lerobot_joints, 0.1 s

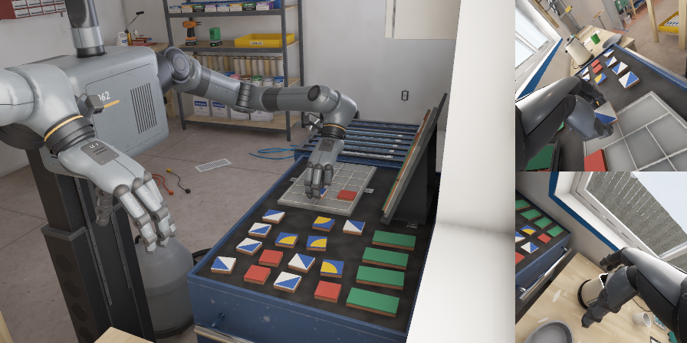R joints 55 138 -56 130 -67 42 -165, 418 -332 272, 0 0 -100, 100 0 0, 96, tips 17 -13 122, 29 106 123, 6 107 125, -18 107 121. L joints 18 58 -16 107 99 -81 -59, 489 243 58, -3 -8 -100, -2 100 -8, 40, tips 17 -17 124, 26 -74 125, 6 -74 124, -13 -42 57. Torso joints 781. Base. Camera 844 -728 597, -43 80 -42, 89 45 -7
{"right_j1.pos": 55.2, "right_j2.pos": 138.1, "right_j3.pos": -56.0, "right_j4.pos": 130.3, "right_j5.pos": -67.0, "right_j6.pos": 41.9, "right_j7.pos": -164.9, "right_grip.pos": 100, "right_thumb_x.pos": 16.9, "right_thumb_y.pos": -12.7, "right_thumb_z.pos": 121.9, "right_index_x.pos": 29.1, "right_index_y.pos": 106.0, "right_index_z.pos": 123.5, "right_middle_x.pos": 5.6, "right_middle_y.pos": 107.0, "right_middle_z.pos": 124.6, "right_ring_x.pos": -18.0, "right_ring_y.pos": 106.8, "right_ring_z.pos": 121.1, "left_j1.pos": 17.7, "left_j2.pos": 58.5, "left_j3.pos": -15.9, "left_j4.pos": 107.1, "left_j5.pos": 99.0, "left_j6.pos": -81.4, "left_j7.pos": -58.8, "left_grip.pos": 42, "left_thumb_x.pos": 16.8, "left_thumb_y.pos": -17.5, "left_thumb_z.pos": 123.5, "left_index_x.pos": 26.0, "left_index_y.pos": -73.9, "left_index_z.pos": 125.0, "left_middle_x.pos": 5.6, "left_middle_y.pos": -73.7, "left_middle_z.pos": 124.4, "left_ring_x.pos": -13.4, "left_ring_y.pos": -41.5, "left_ring_z.pos": 57.1, "t1.pos": 781.3, "forward.pos": 0.0, "left.pos": 0.0, "turn_left.pos": 0.0}

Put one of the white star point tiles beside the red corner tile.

{"right_j1.pos": 55.2, "right_j2.pos": 138.1, "right_j3.pos": -56.0, "right_j4.pos": 130.3, "right_j5.pos": -67.0, "right_j6.pos": 41.9, "right_j7.pos": -164.9, "right_grip.pos": 100, "right_thumb_x.pos": 16.8, "right_thumb_y.pos": -12.7, "right_thumb_z.pos": 121.9, "right_index_x.pos": 29.1, "right_index_y.pos": 105.9, "right_index_z.pos": 123.5, "right_middle_x.pos": 5.6, "right_middle_y.pos": 107.0, "right_middle_z.pos": 124.6, "right_ring_x.pos": -18.0, "right_ring_y.pos": 106.8, "right_ring_z.pos": 121.1, "left_j1.pos": 19.1, "left_j2.pos": 58.9, "left_j3.pos": -14.4, "left_j4.pos": 99.4, "left_j5.pos": 102.3, "left_j6.pos": -85.6, "left_j7.pos": -65.2, "left_grip.pos": 26, "left_thumb_x.pos": 17.3, "left_thumb_y.pos": -26.0, "left_thumb_z.pos": 122.5, "left_index_x.pos": 26.0, "left_index_y.pos": -69.8, "left_index_z.pos": 124.2, "left_middle_x.pos": 5.6, "left_middle_y.pos": -69.6, "left_middle_z.pos": 123.4, "left_ring_x.pos": -13.4, "left_ring_y.pos": -42.5, "left_ring_z.pos": 56.2, "t1.pos": 781.3, "forward.pos": 0.0, "left.pos": 0.0, "turn_left.pos": 0.0}
